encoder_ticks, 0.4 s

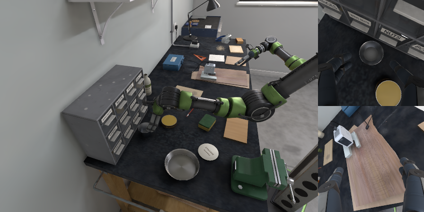R joints 24 6 98 73 -97 67, 579 -235 102, 55 40 -73, 13 -91 -39, 126, tips 0 -75 146, 12 74 147, -12 74 147. L joints 43 31 73 39 -77 85, 611 636 96, 29 33 -90, 75 -66 0, 89, tips 0 53 146, 12 -53 147, -12 -53 147. Torso joints 717. Camera 137 982 697, 57 -50 -65, -69 -73 -5
2318,2117,3168,2880,943,2813,126,0,-75,146,12,74,147,-12,74,147,2541,2396,2877,2489,1171,3021,89,0,53,146,12,-53,147,-12,-53,147,717

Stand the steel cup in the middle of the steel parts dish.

2318,2117,3168,2880,943,2812,126,0,-75,146,12,74,147,-12,74,147,2543,2444,2703,2514,1267,2935,81,0,49,146,12,-49,147,-12,-49,147,717
